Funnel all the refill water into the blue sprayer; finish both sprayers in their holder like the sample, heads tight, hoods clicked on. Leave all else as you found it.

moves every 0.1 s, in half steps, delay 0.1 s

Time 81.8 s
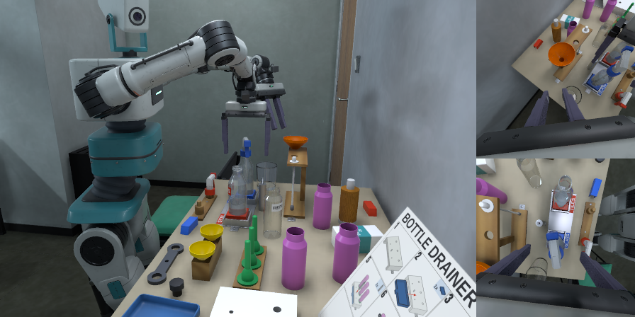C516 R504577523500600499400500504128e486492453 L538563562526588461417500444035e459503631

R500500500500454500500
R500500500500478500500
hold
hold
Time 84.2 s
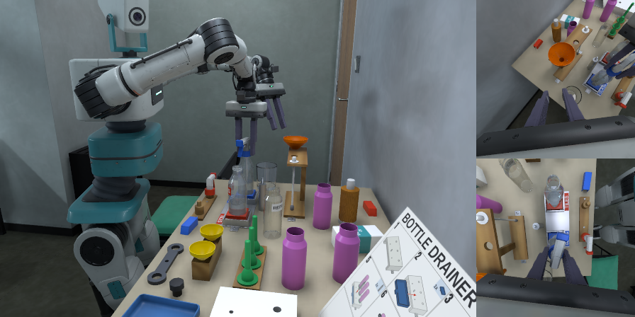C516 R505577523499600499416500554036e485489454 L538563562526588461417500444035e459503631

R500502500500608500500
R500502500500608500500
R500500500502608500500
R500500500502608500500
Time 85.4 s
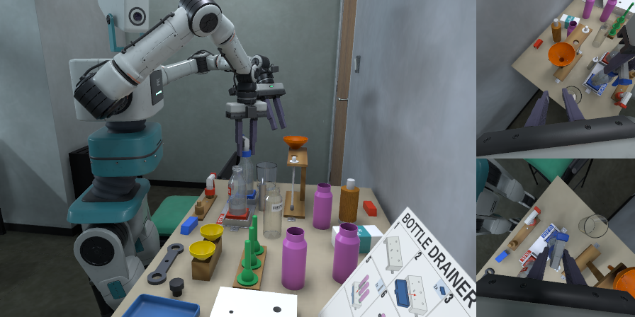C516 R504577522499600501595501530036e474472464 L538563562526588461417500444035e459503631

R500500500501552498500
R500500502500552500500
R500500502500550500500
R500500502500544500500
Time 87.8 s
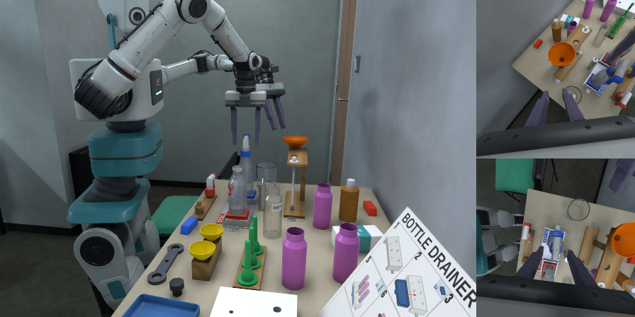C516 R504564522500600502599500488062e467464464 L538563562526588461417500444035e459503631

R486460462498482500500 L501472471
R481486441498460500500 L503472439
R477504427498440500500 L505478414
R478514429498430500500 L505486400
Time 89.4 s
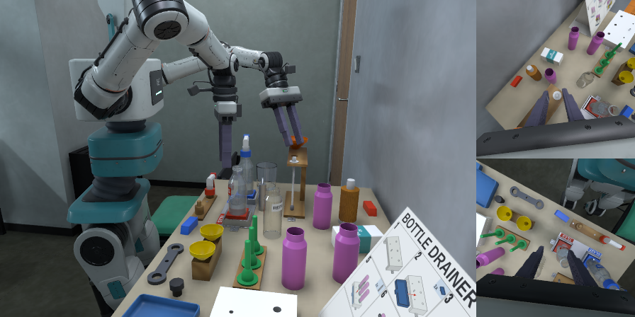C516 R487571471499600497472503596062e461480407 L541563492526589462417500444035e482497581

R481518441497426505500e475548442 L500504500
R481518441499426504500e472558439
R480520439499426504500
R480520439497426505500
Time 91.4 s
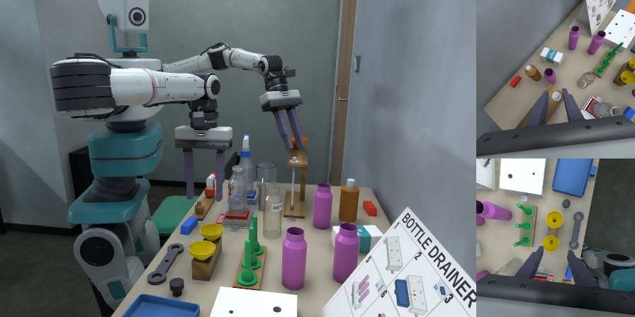C516 R476582439499600493402500519062e437510380 L541566492526588461417500444035e483498581

L501534498
L500530500
L500520500
L500508500
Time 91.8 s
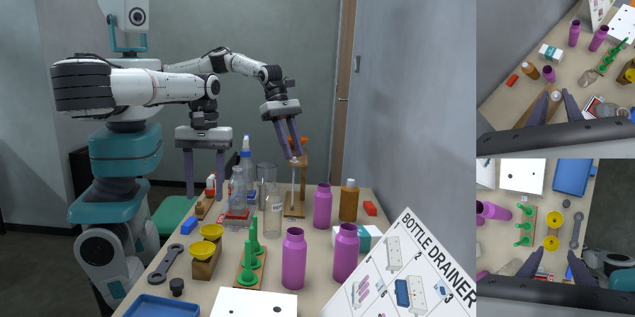C516 R477582439499600493402500519062e437510380 L541572492526588461417500444035e483501581

L500502500
hold
hold
hold
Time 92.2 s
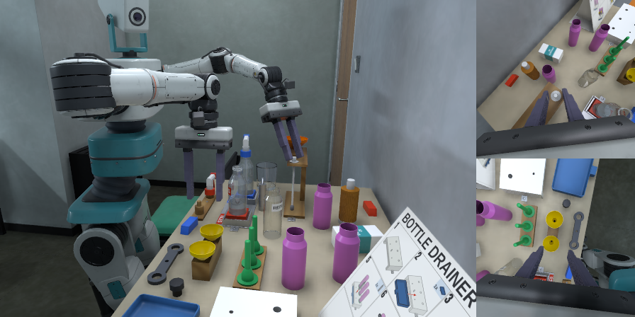C516 R476582439499600493402500519062e437510380 L541572492526588461417500444035e483501580

hold
hold
hold
L500500500500500500474
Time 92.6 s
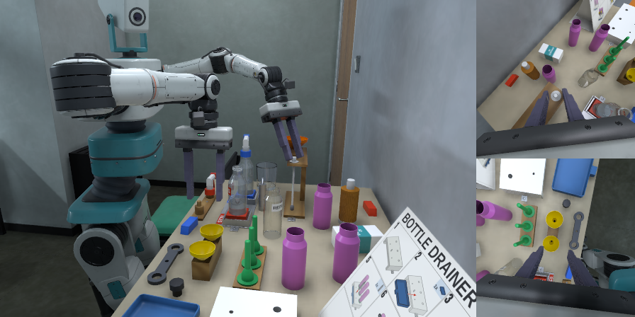C516 R476582439499600493402500519062e437510380 L541572492526588461417500444035e483501580

hold
hold
hold
hold
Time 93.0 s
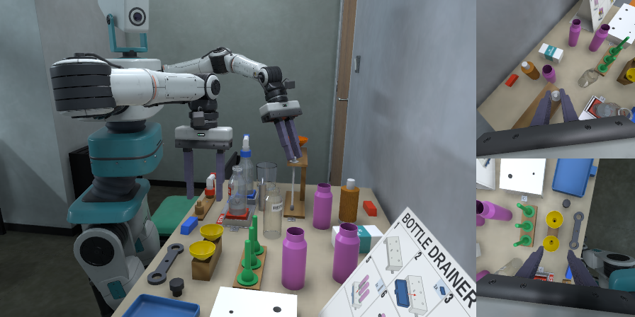C516 R476582439499600493402500519062e437510380 L541572492526588461417500444011e483501581

L500500500500500500497
hold
L500490500500500500497
L500472500500500500497
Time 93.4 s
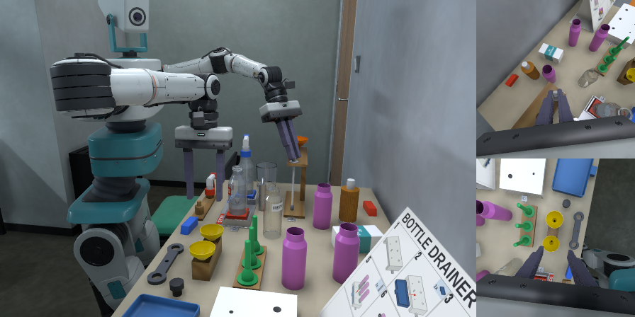C516 R477582439499600493402500519062e437510380 L541572492526588461417500444011e483501581

L500442500
L500416500
L500398500
L500394500
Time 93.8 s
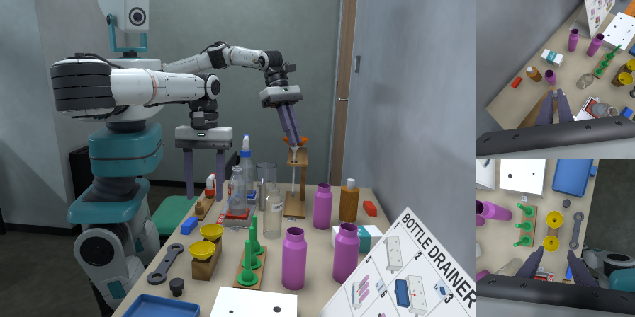C516 R476582439499600493402500519062e437510380 L541555492526588461417500444011e481494580

L500392500
L500392498
L489404497
L471424493
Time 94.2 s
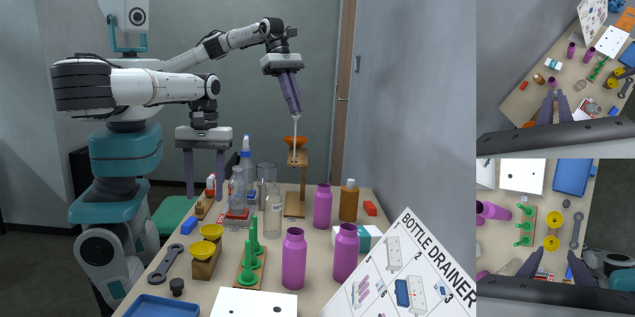C516 R477582439499600493402500519062e437510380 L540532491526588461417500444011e478485577

L443452488
L415480482
R500500500 L398500479e474462529
L393510478e473462523
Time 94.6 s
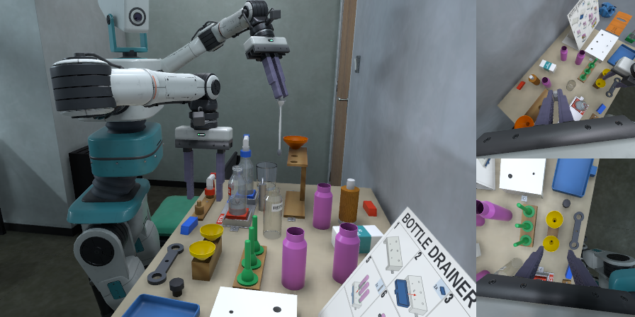C516 R477582439499600493402500519062e437510380 L523526488527588461417500444011e473477581

L395514477
L399514478
L415512482
L439508487
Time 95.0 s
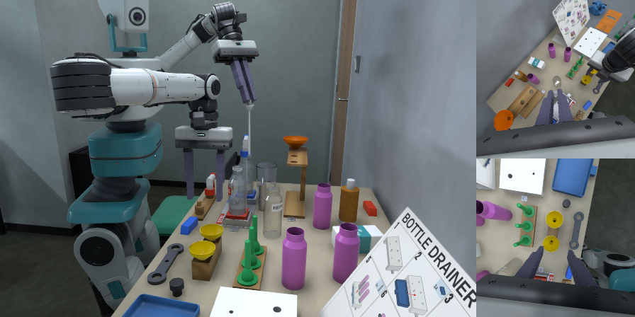C516 R476582439499600493402500519062e437510380 L502529483527588461418500443011e468471583

L467504492
L489502497
hold
hold
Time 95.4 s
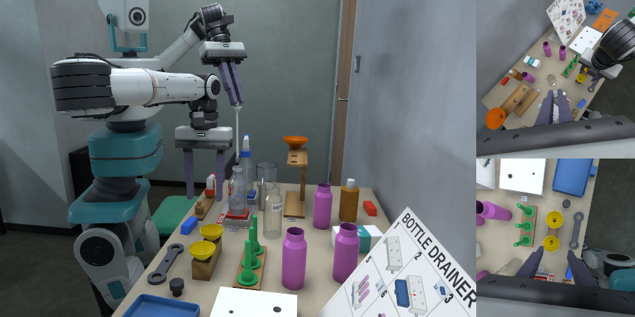C516 R477582439499600493402500519062e437510380 L498529482526588461417500444011e467470583

hold
hold
hold
hold
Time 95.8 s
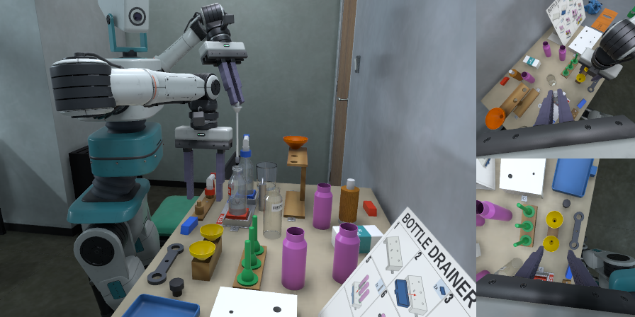C516 R477582439499600493402500519062e437510380 L498529482526588461417500444011e467470583

hold
hold
hold
hold
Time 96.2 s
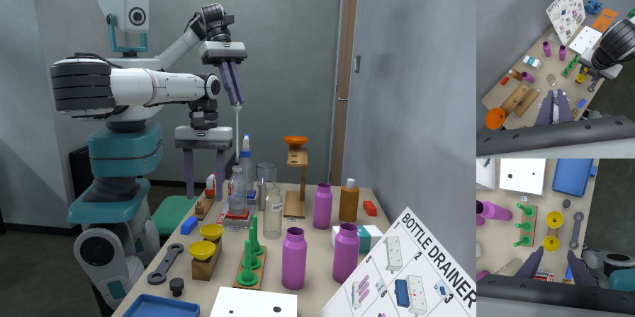C516 R477582439499600493402500519062e437510380 L498529482526588461417500444011e467470583

hold
hold
hold
hold
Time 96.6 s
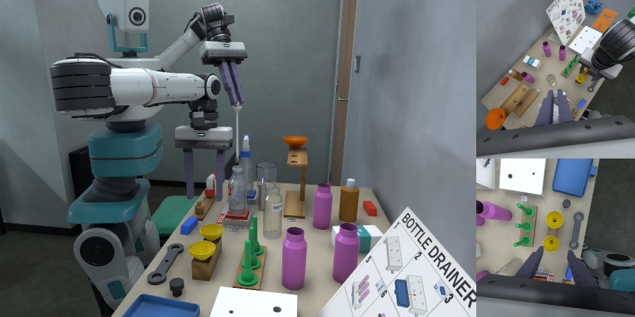C516 R477582439499600493402500519062e437510380 L498529482526588461417500444011e467470583

hold
hold
hold
hold
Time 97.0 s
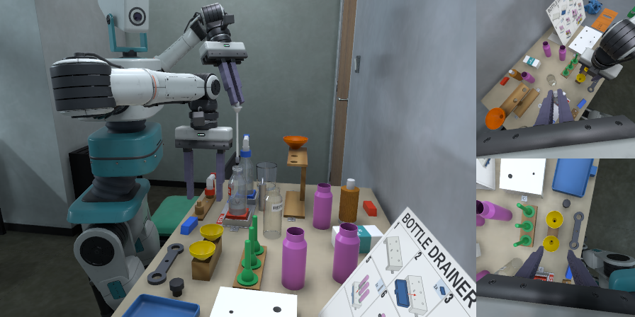C516 R477582439499600493402500519062e437510380 L498529482526588461417500444011e467470583

hold
hold
hold
hold
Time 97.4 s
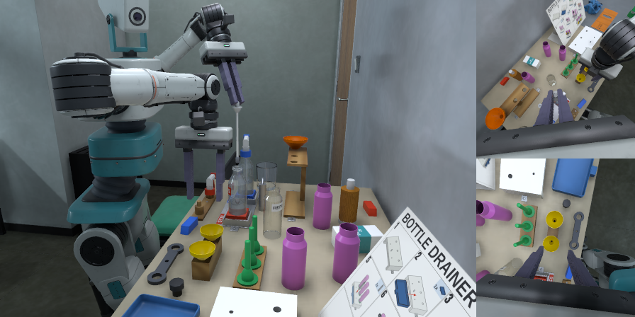C516 R477582439499600493402500519062e437510380 L498529482526588461417500444011e467470583

hold
hold
hold
hold
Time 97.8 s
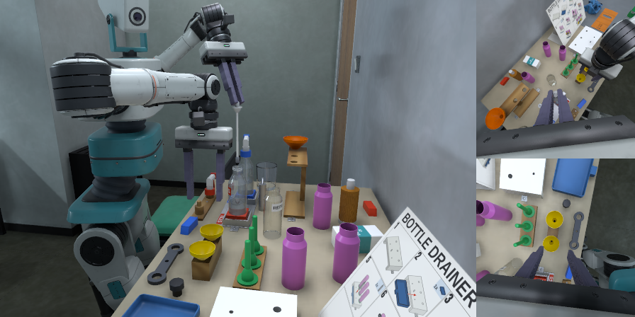C516 R477582439499600493402500519062e437510380 L498529482526588461417500444011e467470583

hold
hold
hold
hold
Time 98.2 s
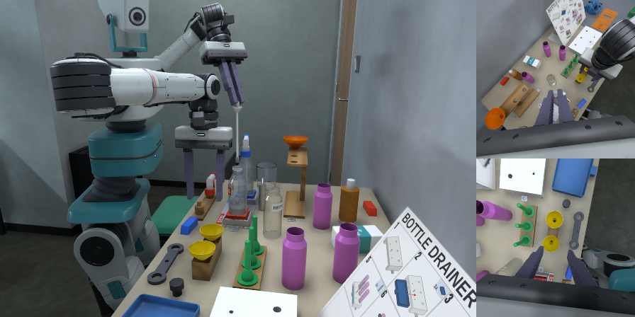C516 R477582439499600493402500519062e437510380 L498529482526588461417500444011e467470583

hold
hold
hold
hold
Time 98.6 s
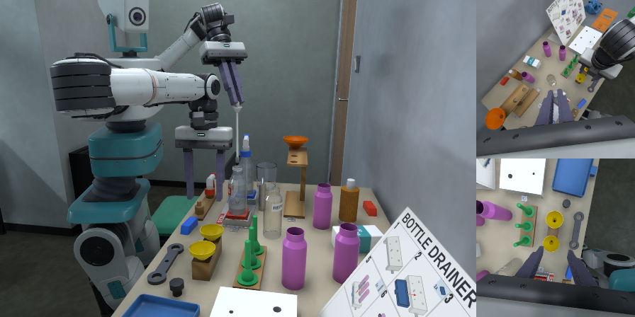C516 R477582439499600493402500519062e437510380 L498529482526588461417500444011e467470583

hold
hold
hold
hold
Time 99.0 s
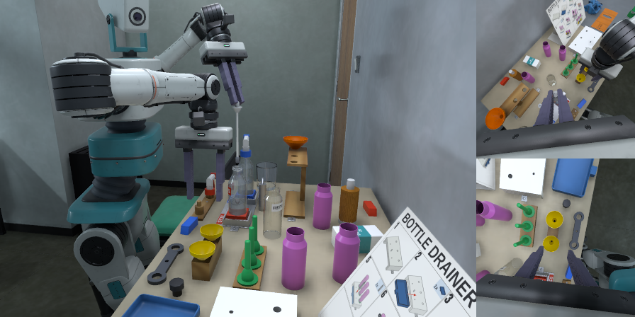C516 R477582439499600493402500519062e437510380 L498529482526588461417500444011e467470583

hold
hold
hold
hold
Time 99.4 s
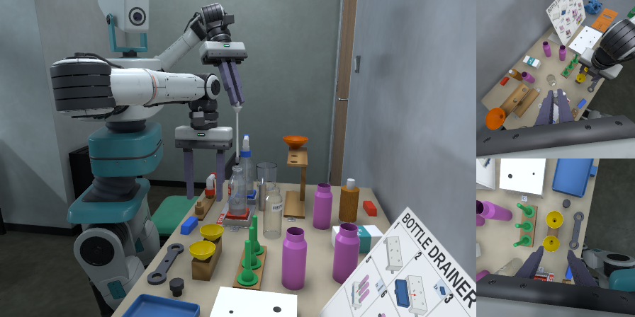C516 R477582439499600493402500519062e437510380 L498529482526588461417500444011e467470583

hold
hold
hold
hold
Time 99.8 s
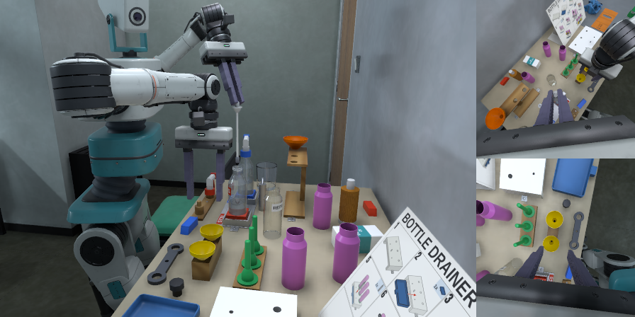C516 R477582439499600493402500519062e437510380 L498529482526588461417500444011e467470583

hold
hold
hold
hold
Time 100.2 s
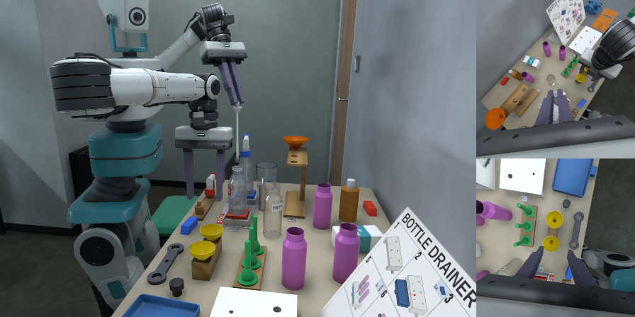C516 R477582439499600493402500519062e437510380 L498529482526588461417500444011e467470583

hold
hold
hold
hold
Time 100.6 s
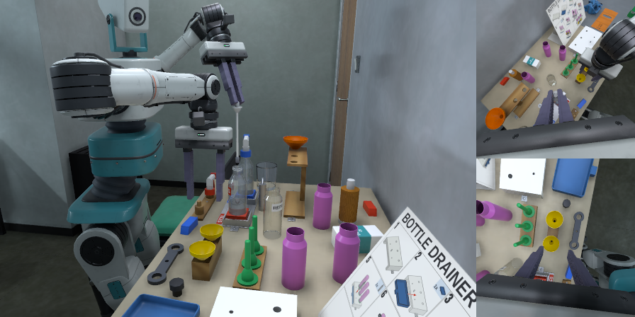C516 R477582439499600493402500519062e437510380 L498529482526588461417500444011e467470583

hold
hold
hold
hold
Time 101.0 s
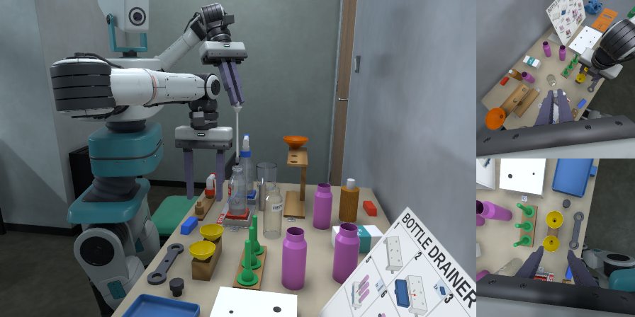C516 R477582439499600493402500519062e437510380 L498529482526588461417500444011e467470583

hold
hold
hold
hold
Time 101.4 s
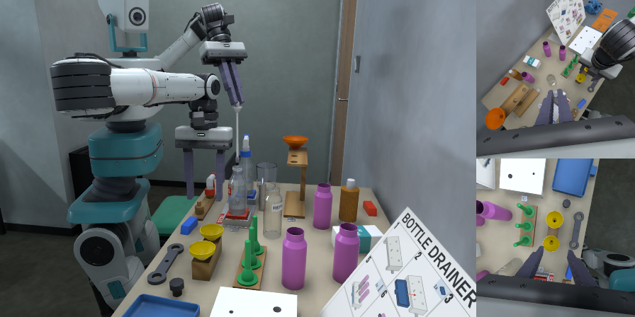C516 R477582439499600493402500519062e437510380 L498529482526588461417500444011e467470583

hold
hold
hold
hold
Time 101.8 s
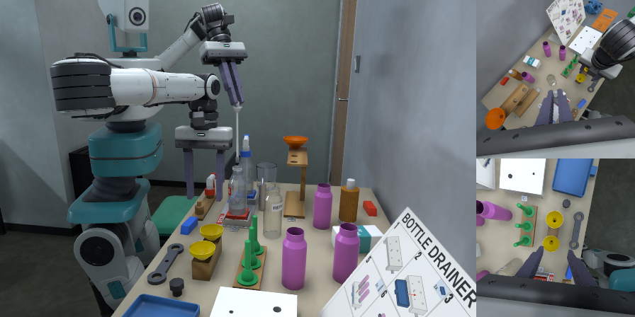C516 R477582439499600493402500519062e437510380 L498529482526588461417500444011e467470583

hold
hold
hold
hold
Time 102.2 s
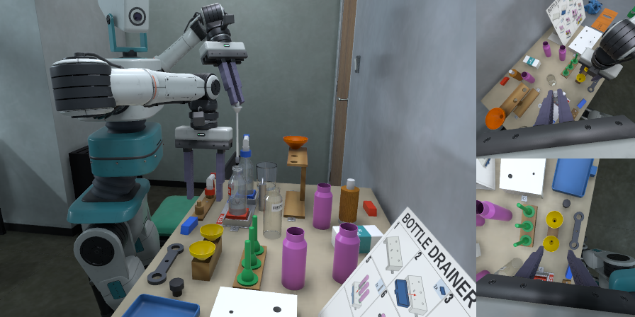C516 R477582439499600493402500519062e437510380 L498529482526588461417500444011e467470583

hold
hold
hold
hold
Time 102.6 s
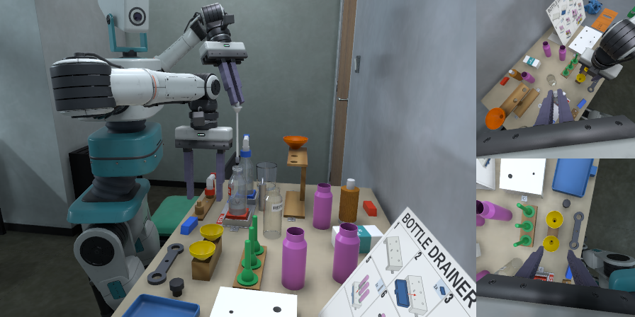C516 R477582439499600493402500519062e437510380 L498529482526588461417500444011e467470583

hold
hold
hold
hold
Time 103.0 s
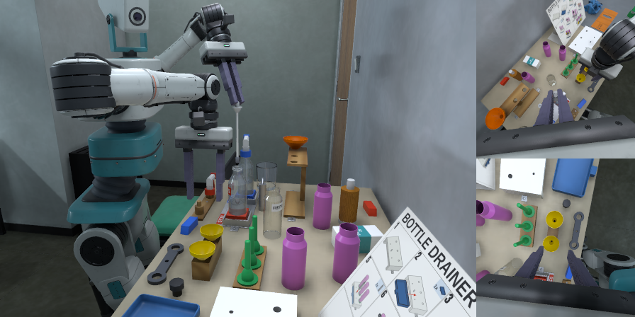C516 R477582439499600493402500519062e437510380 L498529482526588461417500444011e467470583

hold
hold
hold
hold
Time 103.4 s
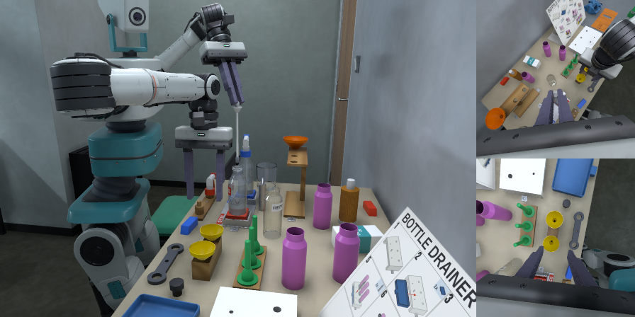C516 R477582439499600493402500519062e437510380 L498529482526588461417500444011e467470583

hold
hold
hold
hold
